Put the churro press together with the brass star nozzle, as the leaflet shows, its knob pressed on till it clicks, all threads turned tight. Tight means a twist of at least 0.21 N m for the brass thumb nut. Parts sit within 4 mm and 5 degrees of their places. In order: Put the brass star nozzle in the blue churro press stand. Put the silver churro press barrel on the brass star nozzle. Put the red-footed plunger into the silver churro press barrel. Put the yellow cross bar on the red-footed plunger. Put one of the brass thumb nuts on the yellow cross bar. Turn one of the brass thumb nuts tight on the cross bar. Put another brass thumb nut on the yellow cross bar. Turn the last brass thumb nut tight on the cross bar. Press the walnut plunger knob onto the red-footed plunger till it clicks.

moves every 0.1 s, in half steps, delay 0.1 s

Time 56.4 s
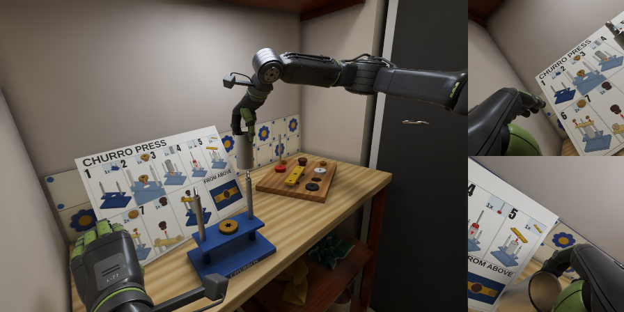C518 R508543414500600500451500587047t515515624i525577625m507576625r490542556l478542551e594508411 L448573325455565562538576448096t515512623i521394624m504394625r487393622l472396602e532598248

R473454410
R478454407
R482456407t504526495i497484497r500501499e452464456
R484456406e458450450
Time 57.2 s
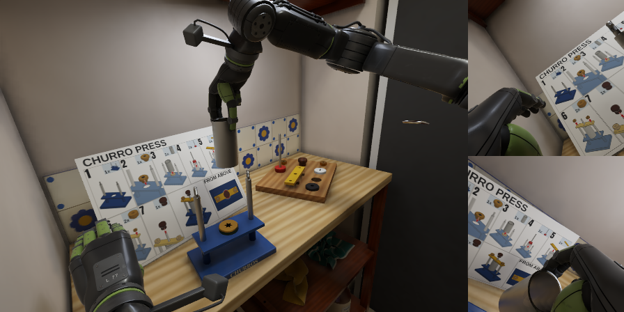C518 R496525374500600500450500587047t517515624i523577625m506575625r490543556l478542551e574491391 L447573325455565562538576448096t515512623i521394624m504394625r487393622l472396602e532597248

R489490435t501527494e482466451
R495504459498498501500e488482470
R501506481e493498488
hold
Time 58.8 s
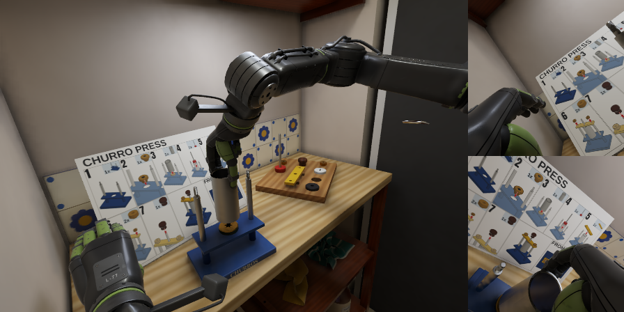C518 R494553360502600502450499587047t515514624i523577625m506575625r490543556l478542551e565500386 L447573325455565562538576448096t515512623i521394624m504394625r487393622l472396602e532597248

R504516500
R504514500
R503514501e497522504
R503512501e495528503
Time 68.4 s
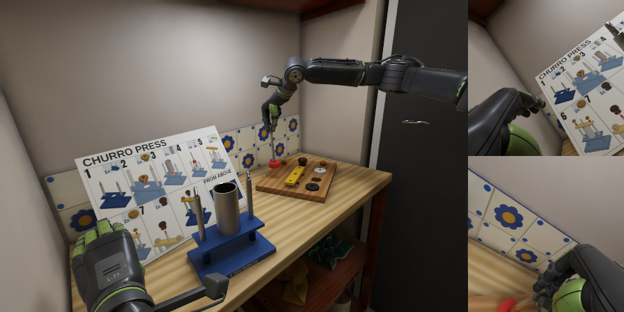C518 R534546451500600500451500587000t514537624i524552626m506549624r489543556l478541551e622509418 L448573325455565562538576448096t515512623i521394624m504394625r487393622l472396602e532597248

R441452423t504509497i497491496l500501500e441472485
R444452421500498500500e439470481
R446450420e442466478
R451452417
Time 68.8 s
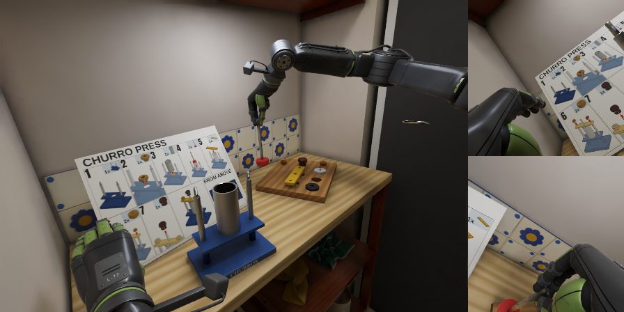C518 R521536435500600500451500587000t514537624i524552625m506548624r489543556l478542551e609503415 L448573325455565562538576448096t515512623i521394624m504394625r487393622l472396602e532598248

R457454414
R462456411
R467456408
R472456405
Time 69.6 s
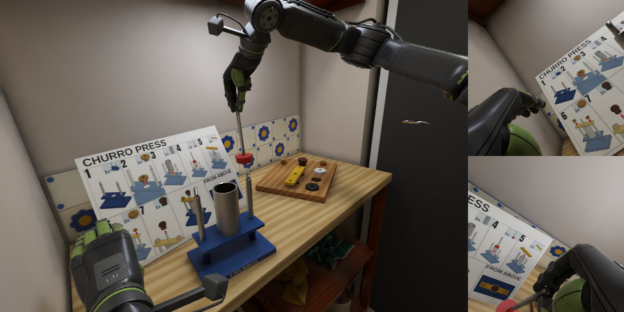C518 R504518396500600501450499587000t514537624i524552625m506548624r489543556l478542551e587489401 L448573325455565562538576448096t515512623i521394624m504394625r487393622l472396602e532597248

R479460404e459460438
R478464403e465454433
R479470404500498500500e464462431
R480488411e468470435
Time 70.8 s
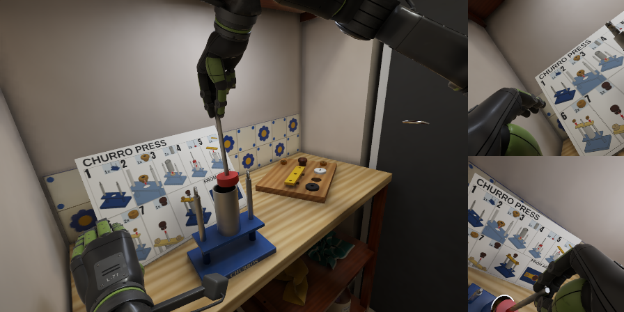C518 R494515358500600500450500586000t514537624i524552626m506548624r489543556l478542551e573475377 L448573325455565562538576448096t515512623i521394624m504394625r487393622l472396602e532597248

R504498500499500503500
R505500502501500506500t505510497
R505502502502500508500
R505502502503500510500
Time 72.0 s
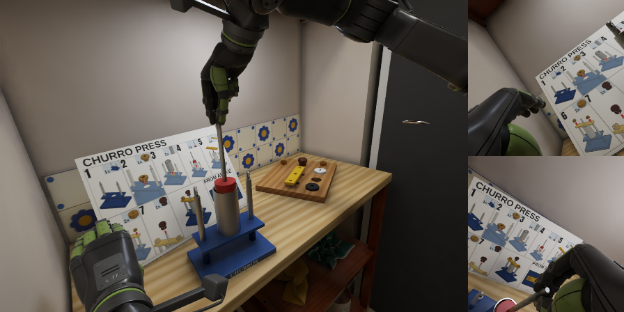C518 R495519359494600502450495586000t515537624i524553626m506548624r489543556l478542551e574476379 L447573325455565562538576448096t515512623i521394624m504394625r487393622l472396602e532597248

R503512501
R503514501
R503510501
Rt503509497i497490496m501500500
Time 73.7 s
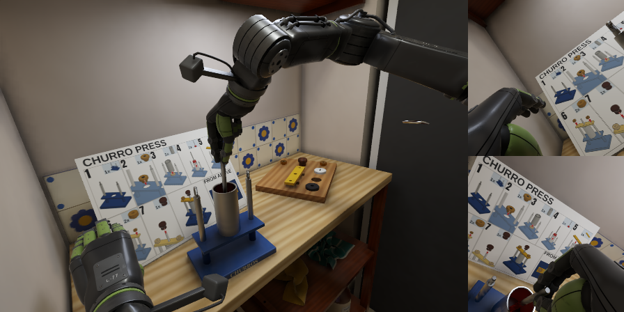C518 R494540358493600502450495586000t516537624i524553626m506548624r489543556l478542551e570488385 L447573325455565562538576448096t515512623i521394624m504394625r487393622l472396602e532597248

R504520500t501509498m500502501
R504518500
R503512501
R502506499
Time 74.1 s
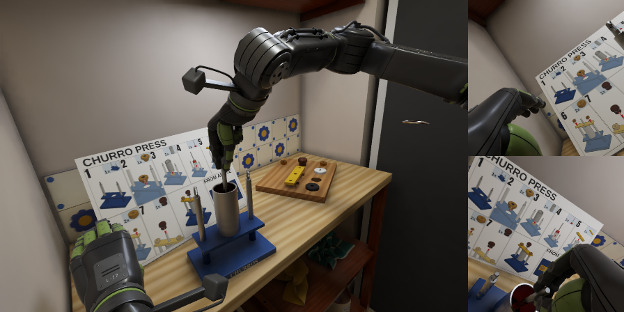C518 R495544359494600502450495586000t516537624i524553626m506548624r489543556l478542551e569492386 L448573325455565562538576448096t515512623i521394624m504394625r487393622l472396602e532598248

hold
hold
R504500500t501506498i498492497m500500501
R504496500t500502499i499497499m500500501
Rt500499500i500501500m500501500
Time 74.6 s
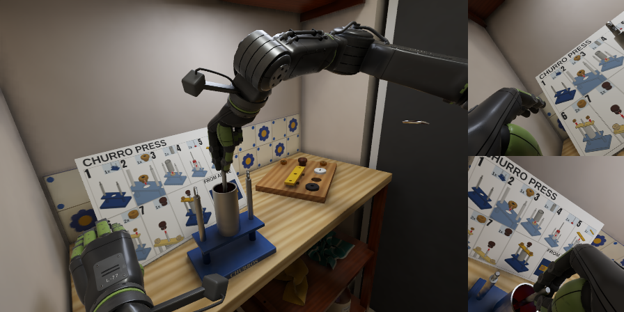C518 R495544359494600502450495586000t516537624i524553626m506548624r489543556l478542551e568493386 L447573325455565562538576448096t515512623i521394624m504394625r487393622l472396602e532598248

R505492502t500497500i500503500m500504500
R516478516t500495500i500505500m500506500
R527464535500498500500t500484500i500520500m500520500r500498504l501498503
R545480560499492498500t500474500i499530498m500530500r500499504l500499503
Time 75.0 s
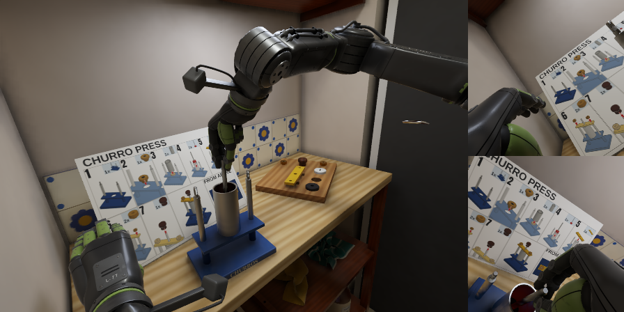C518 R496542360494600502450495586005t515534624i524557626m506552625r489543556l478542551e570492387 L447573325455565562538576448096t515512623i521394624m504394625r487393622l472396602e532598248

R560508579499486498500t500476500i499522499m500530500r500498507l500499504
R565528587499484498500t500486500i499513499e584518577
R564534586499484498500m500508500r500500503e589522569
R563536584501484497500r500500502l501498503e590528562
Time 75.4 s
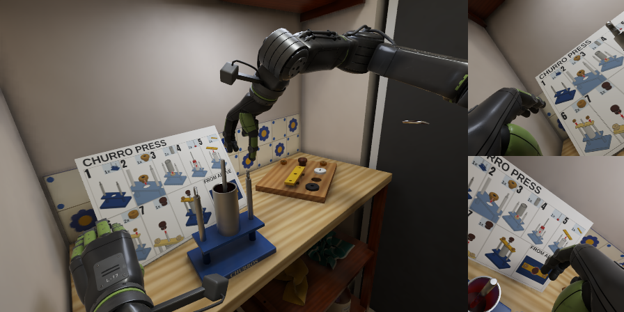C518 R506542375495600501443496582062t515508624i523584625m506585625r490540563l478540555e585493401 L448573325455565562538576448096t515512623i521394624m504394625r487393622l472396602e532598248

R562536582501486497500r500500502e592532554
R562536582499486498500l501499503e597534547
R563538584499486498500r500500501e599536538
R563538584501486497500e596536529
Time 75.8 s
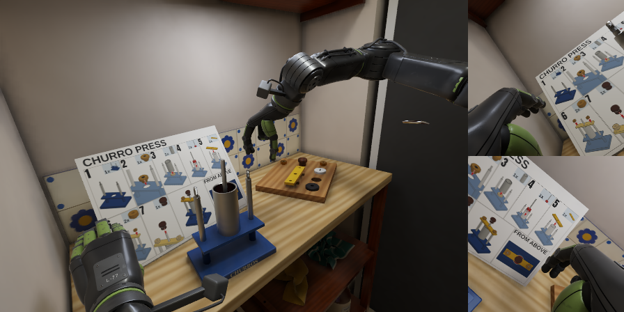C518 R519551393496600501434497575065t515507624i523587625m506587625r490540565l478539558e605500413 L447573325455565562538576448096t515512623i521394624m504394625r487393622l472396602e532597248

R561536585501486497500e597538522
R560536583499486498500e592536513
R560536583500488500500e590530505
R560538583502488499500
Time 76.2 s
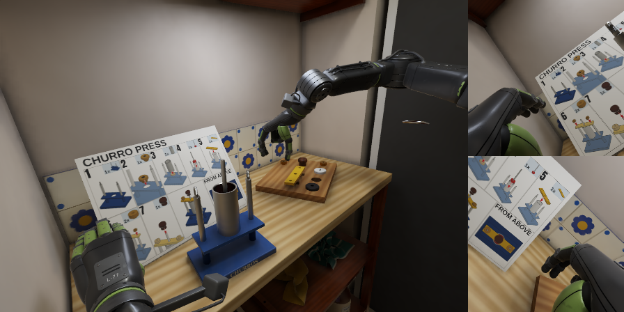C518 R533559412498600500426498567065t515507624i523587625m506587625r490540566l479539559e626507418 L448573325455565562538576448096t515512623i521394624m504394625r487393622l472396602e532597248

R561538585501486497500
R560536583499484498500
R559538581499482498500
R555540574501484497500
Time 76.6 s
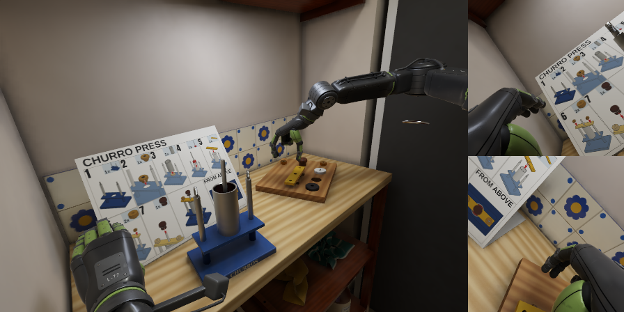C518 R546568430499600500419499559065t515507624i523587625m506587625r490540566l479539559e643514417 L448573325455565562538576448096t515512623i521394624m504394625r487393622l472396602e532598248

R549542567502490499500e530514492
R536542548
R523536528502498499500
R510522510
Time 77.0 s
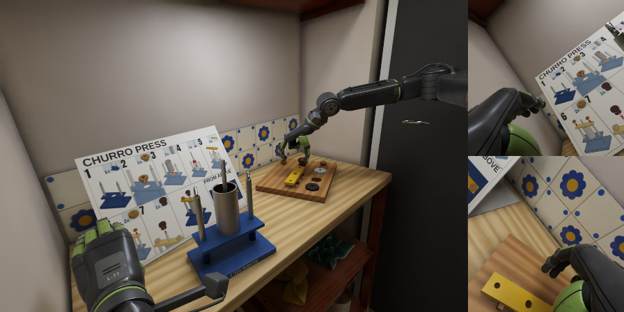C518 R556577445500600499415500553065t515507624i523587625m506587625r490540566l479539559e650518415 L448573325455565562538576448096t515512623i521394624m504394625r487393622l472396602e532597248

hold
R501496497
hold
R501500497t500505500i500494500m500495500
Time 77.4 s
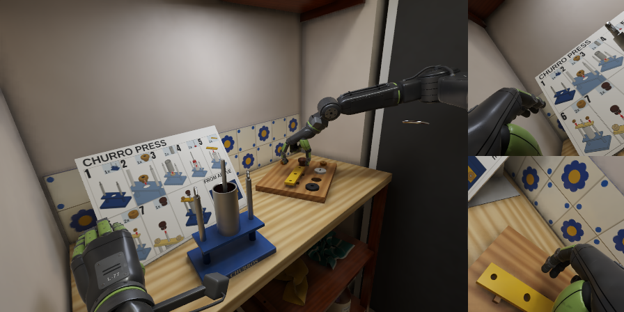C518 R557580446501600500415501552065t515507624i523587625m506587625r490540566l479539559e651519415 L448573325455565562538576448096t515512623i521394624m504394625r487393622l472396602e532597248

R498518497
R497538495499500503500t499505500i500494500m500495500
R497544495t499504500i500495500m500495500
R498538497t500504500i500495500m500495500
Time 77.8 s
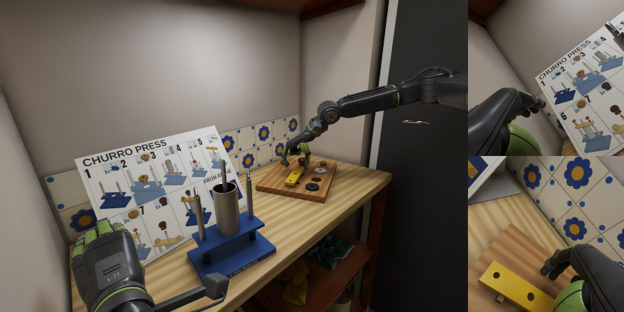C518 R557585446500600500415500552055t515511624i523581625m506582625r490540566l479539559e650520416 L448573325455565562538576448096t515512623i521394624m504394625r487393622l472396602e532597248

R498528497t500504500i500495500m500495500
R501520497t500504500i500496500m500495500
Rt500504500i500496500m500496500
Rt500504500i500496500m500496500
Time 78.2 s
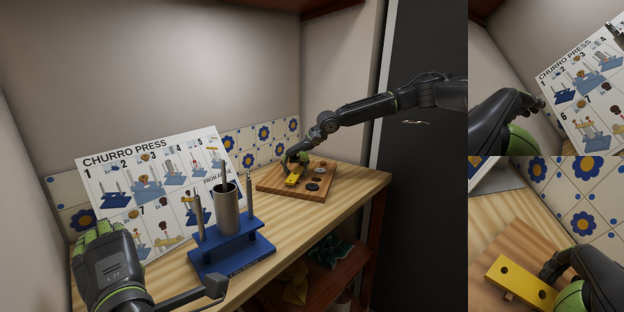C518 R556592446499600500415500552044t515516624i523575625m506576625r490540566l479539559e649522416 L448573325455565562538576448096t515512623i521394624m504394625r487393622l472396602e532597248

Rt500504500i500496500m500496500
Rt500504500i500496500m500496500
Rt500504500i500496500m500496500
Rt500501500i500496500m500496500
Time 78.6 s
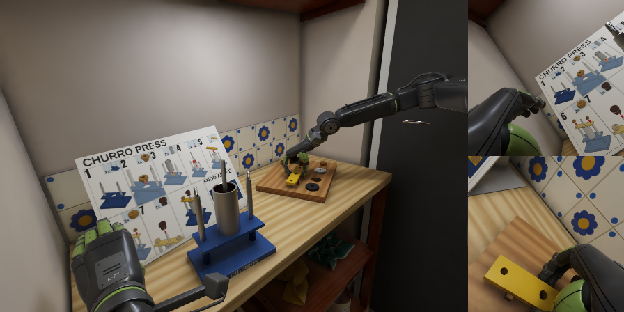C518 R557592446499600500415500552035t515521624i523570625m506571625r490540566l479539559e649523416 L448573325455565562538576448096t515512623i521394624m504394625r487393622l472396602e532597248

Rt500504500i500499500m500499500
Rt501512498i500496499m500496499r500500498l500501498
Rt502520495i499493498m500493497r500500497l501500497
Rt502521494i499491497m500492496l501501497
Rt501521494i499489497m500489496r500500497l501501498
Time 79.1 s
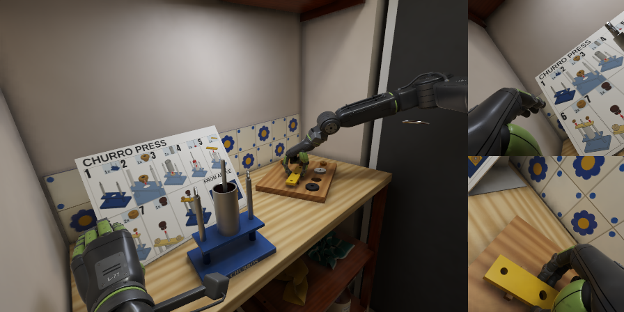C518 R557592446499600500415500552031t515523624i524569625m506569625r490540563l479539557e649523416 L448573325455565562538576448096t515512623i521394624m504394625r487393622l472396602e532597248

R501498497t501520495i499488497r500500497l501501498
Rl500500498
Rr500501497l500500498
hold
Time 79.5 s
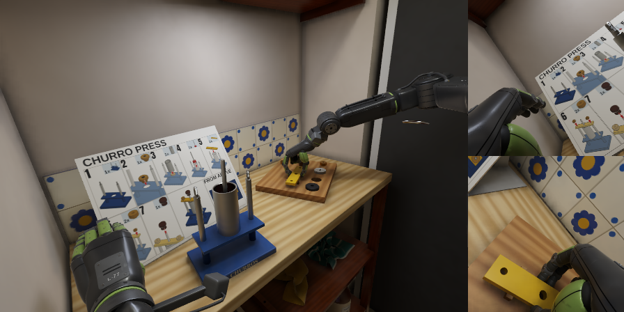C518 R557592446499600500415500552031t515523624i524568625m507569625r490540560l479540554e649523416 L448573325455565562538576448096t515512623i521394624m504394625r487393622l472396602e532597248

R502496499m499490497r500501497l500501498
R500494500
R499486498
R499478498r500501498l500501499
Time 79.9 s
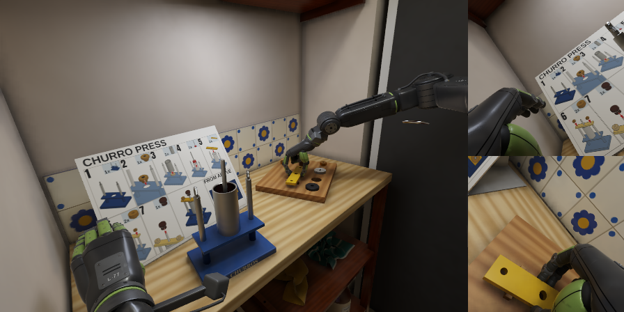C518 R557592446500600500415500552031t515523624i524568625m506569625r490541557l478541552e649523416 L448573325455565562538576448096t515512623i521394624m504394625r487393622l472396602e532597248

R493466488
R482452471500502500500e494482501
R470436455502506499500e486474503
R462424444502510499500e478472505
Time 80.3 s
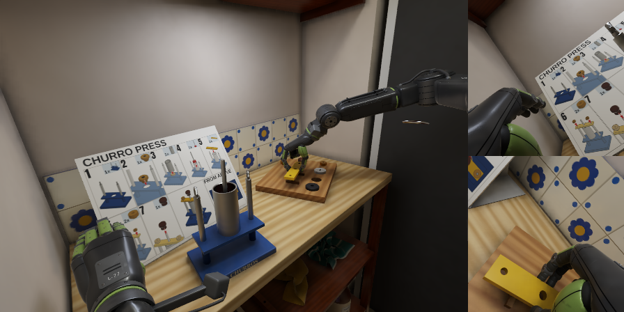C518 R554584442499600500415500553031t515523624i524568625m506569625r490542556l478542551e649520416 L448573325455565562538576448096t515512623i521394624m504394625r487393622l472396602e532597248

R458420441500510500500e473472506
R459420443500508500500
R467436450500508500500
R474448462500506500500
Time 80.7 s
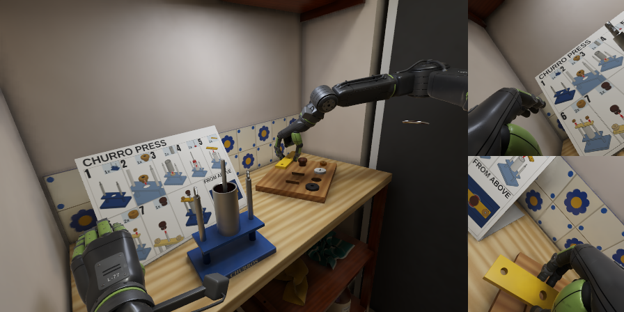C518 R545568431499600500419499559031t515523624i524568625m506569625r490542556l478542551e643514417 L448573325455565562538576448096t515512623i521394624m504394625r487393622l472396602e532598248

R485466477
hold
hold
R502498499
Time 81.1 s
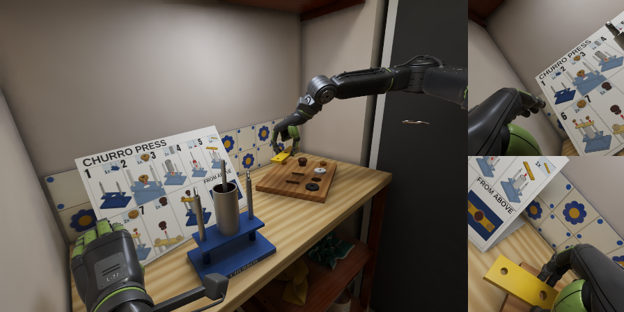C518 R543563427500600500420499560031t515523624i524568625m506569625r490542556l478542551e639511418 L448573325455565562538576448096t515512623i521394624m504394625r487393622l472396602e532598248

hold
hold
R486478478500504500500
R471458457500508500500
R460440440500510500500
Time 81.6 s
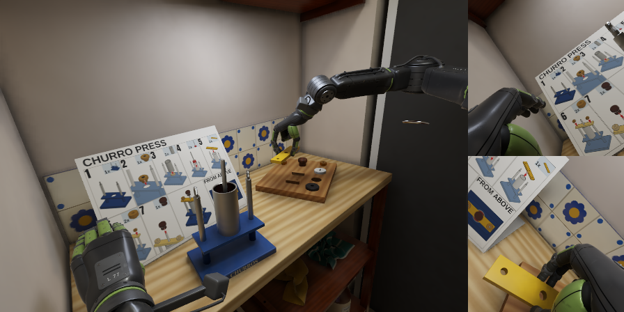C518 R542562425499600500421500561031t515523624i524568625m506569625r490542556l478542551e638511418 L448573325455565562538576448096t515512623i521394624m504394625r487393622l472396602e532598248

R453434432500512500500e434454496
R450430427500512500500e428444490
R450430427500512500500
R450434427500514500500
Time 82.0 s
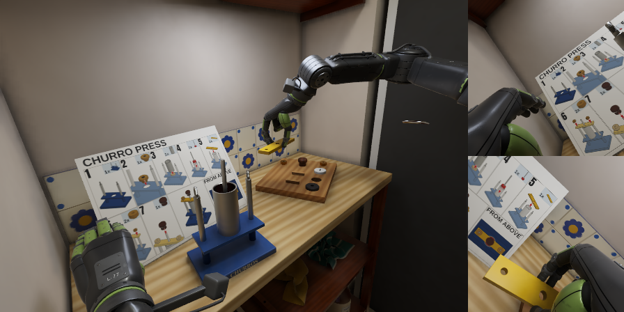C518 R532548412499600500426499568031t515523624i524568625m506569625r490542556l478542551e624502417 L448573325455565562538576448096t515512623i521394624m504394625r487393622l472396602e532597248

R447438426500514500500
R445446423500514500500
R443454419500514500500e411456456
R441464416501514502500t503521495r500501500e411460447
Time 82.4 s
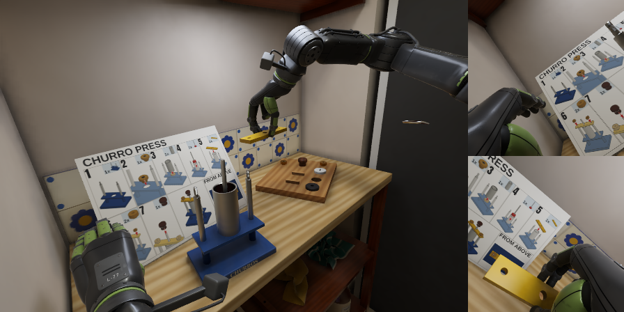C518 R520536396499600500434500575031t515523624i524568625m506569625r490542556l478542551e606492411 L448573325455565562538576448096t515512623i521394624m504394625r487393622l472396602e532597248

R441474414501514502500e410468441
R441486414500516500500e408478434
R441494414500516500500e410486429
R442502416499516503500e415494426
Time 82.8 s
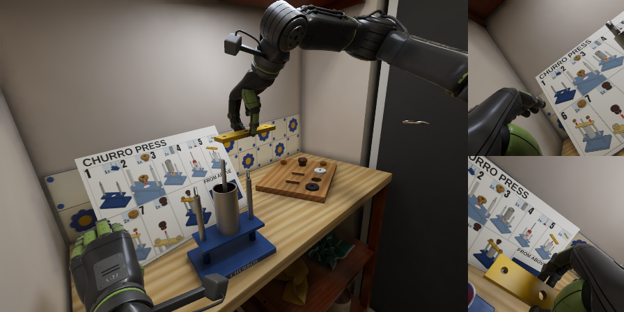C518 R507530377499600500443499582031t516523625i524568625m506569625r490543556l478542551e587485398 L448573325455565562538576448096t515512623i521394624m504394625r487393622l472396602e532597248

R447508422499516503500e424500426
R463518443
R478524464
R492516486
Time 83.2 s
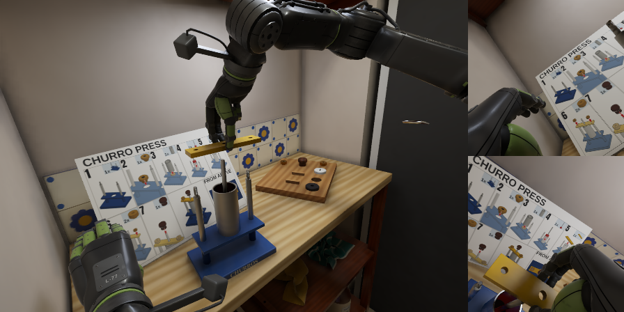C518 R495533361499600500451499587031t516523625i524568625m506569625r490543556l478542551e571485384 L447574324455565562538576448096t515512623i521394624m504394625r487393622l472396602e532597248

Rt501521494
hold
hold
hold
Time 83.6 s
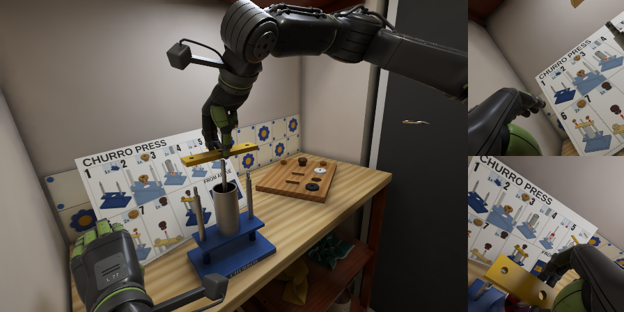C518 R494535359499600500451499587031t516523625i524568625m506569625r490543556l478542551e569486382 L448573325455565562538576448096t515512623i521394624m504394625r487393622l472396602e532597248

R503496501500502500500
R503498498500500500500
R504502495
R504504495500496500500
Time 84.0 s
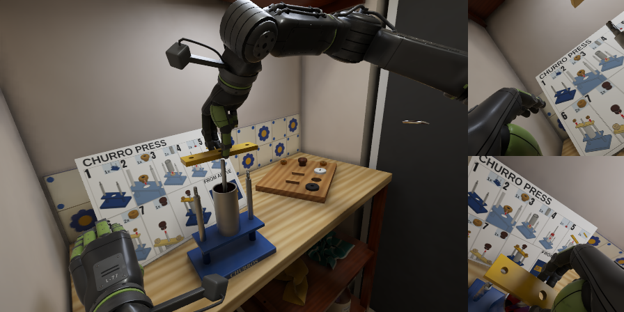C518 R493535359499600500452499588031t516523624i524568625m506569625r490543556l478542551e569486382 L447573325455565562538576448096t515512623i521394624m504394625r487393622l472396602e532597248

R503506498
R504506500
R504508500
R503508501
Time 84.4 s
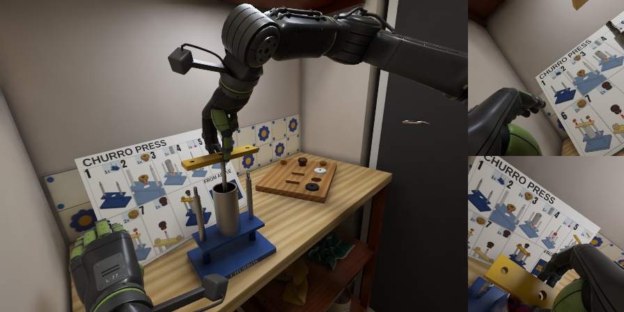C518 R494537358499600500450499587031t516523624i524568625m506569625r490543556l478542551e569487383 L447573325455565562538576448096t515512623i521394624m504394625r487393622l472396602e532597248

R503508501
R503506501
R503506501t500521495
R503506501e493516504
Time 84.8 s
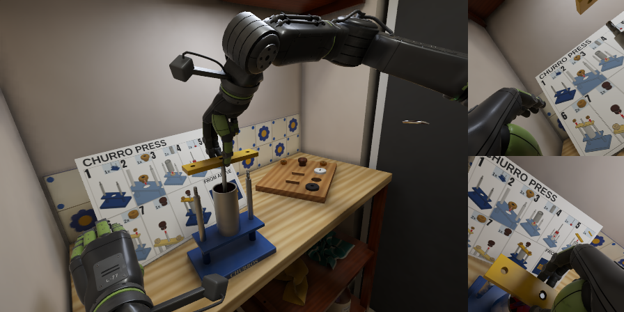C518 R494539358499600500450500587031t516523624i524568625m506569625r490543556l478542551e568488383 L447573325455565562538576448096t515512623i521394624m504394625r487393622l472396602e532597248

R503506501e492522507
R501508502e493518504
R501508502e496512500
R503506501
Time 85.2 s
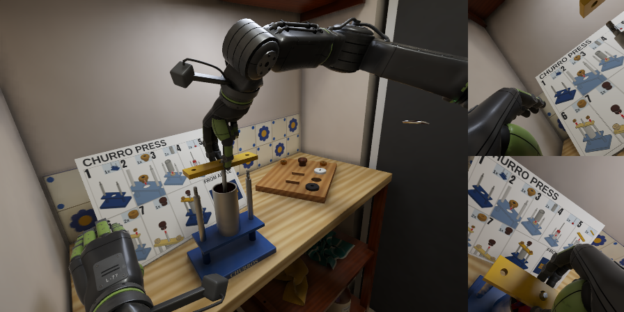C518 R493542359499600500450499587031t515523625i524568625m506569625r490543556l478542551e567492384 L447573325455565562538576448096t515512623i521394624m504394625r487393622l472396602e532597248

R503506501
R501506502
R501508502
R501508502
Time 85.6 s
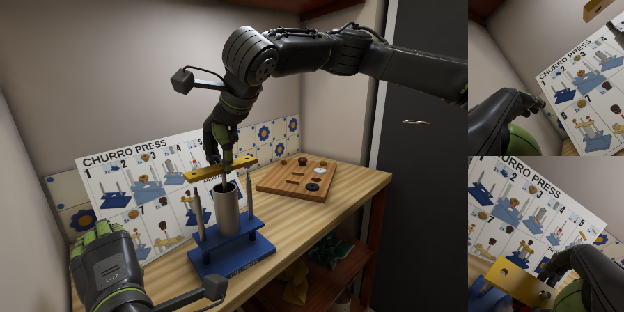C518 R493544359499600500450500587031t515523625i524568625m506569625r490543556l478542551e567493385 L448573325455565562538576448096t515512623i521394624m504394625r487393622l472396602e532598248

R503508501
R504508500t502522494i498490498
R504508500
R503508498
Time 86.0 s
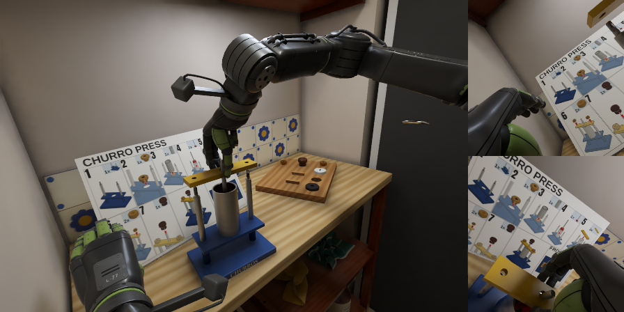C518 R493546359499600500450499587031t515523625i524568625m506569625r490543556l478542551e567494385 L447573325455565562538576448096t515512623i521394624m504394625r487393622l472396602e532598248

R502508499
R502506499
R503506501
R504508500e496518505
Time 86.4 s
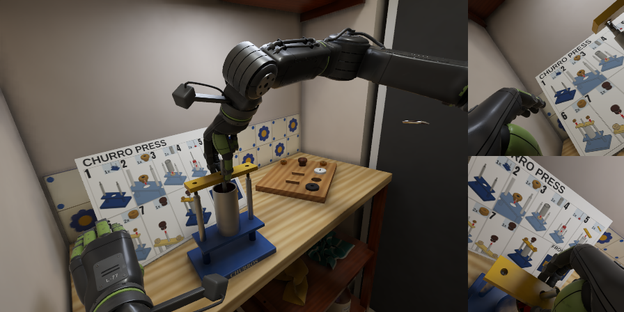C518 R493548359499600500450500587031t515523624i523568626m506569625r490543556l478542551e566496385 L447573325455565562538576448096t515512623i521394624m504394625r487393622l472396602e532598248

R504508500e494526506
R503508501e496522505
R503508501
R502510499
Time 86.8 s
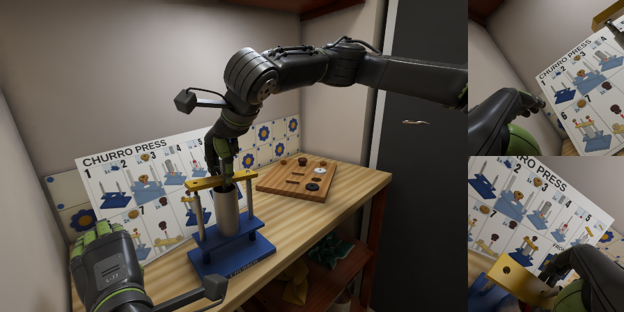C518 R493550359499600500450499587031t515523624i523568626m506569625r490543556l478542551e566500386 L448573325455565562538576448096t515512623i521394624m504394625r487393622l472396602e532598248

R503498501
R503496501500500500500
hold
hold
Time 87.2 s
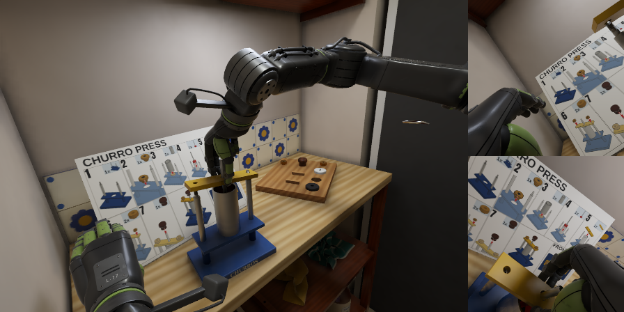C518 R493551359499600500450499587031t515523624i523568626m506569625r490543556l478542551e566500386 L447573325455565562538576448096t515512623i521394624m504394625r487393622l472396602e532598248

hold
hold
R503494498
R502480499
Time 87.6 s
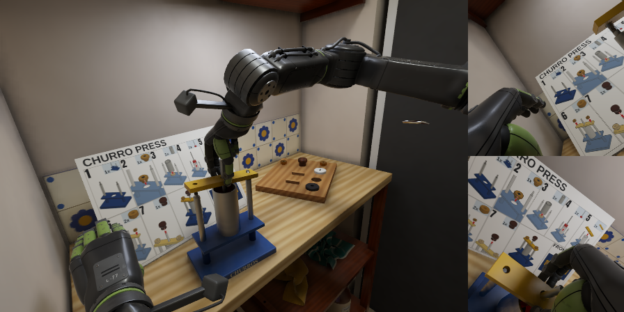C518 R493551359499600500450499587031t515523624i523569626m506569625r490543556l478542551e566500386 L447573325455565562538576448096t515512623i521394624m504394625r487393622l472396602e532598248

R502466499
R504460500
R503460498
R503458501
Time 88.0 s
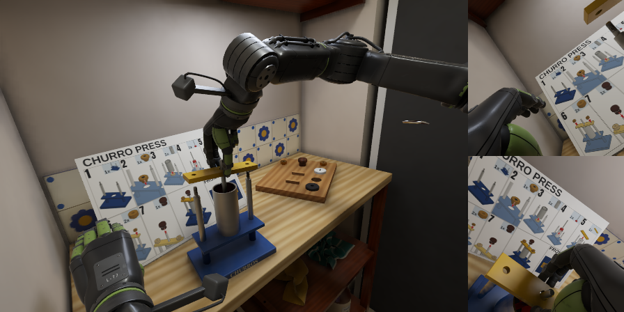C518 R493544359499600500450499587031t515523624i523569626m506569625r490543556l478542551e566497386 L448573325455565562538576448096t515512623i521394624m504394625r487393622l472396602e532598248

R503460501
R504462503
R505466502
R505480502
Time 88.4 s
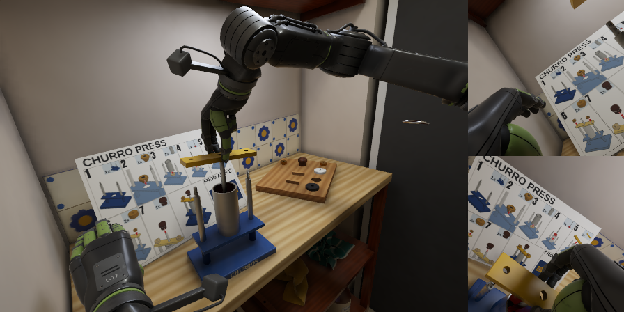C518 R493537359499600500450499587031t515523624i523569626m506569625r490543556l478542551e567494385 L447573325455565562538576448096t515512623i521394624m504394625r487393622l472396602e532598248

hold
R503496501
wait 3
R505498502
R507498501
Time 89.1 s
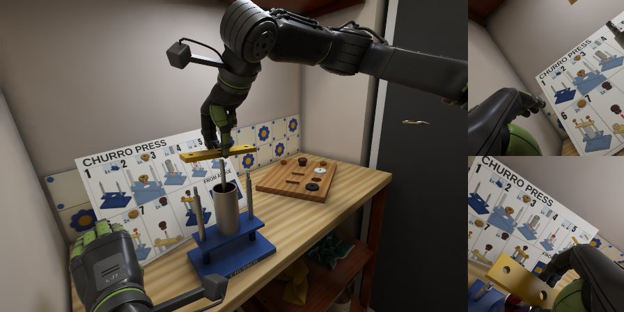C518 R493535359499600500450499587031t515523624i523569626m506569625r490543556l478542551e567493385 L447573325455565562538576448096t515512623i521394624m504394625r487393622l472396602e532598248

hold
hold
hold
hold
R502498499503500496500
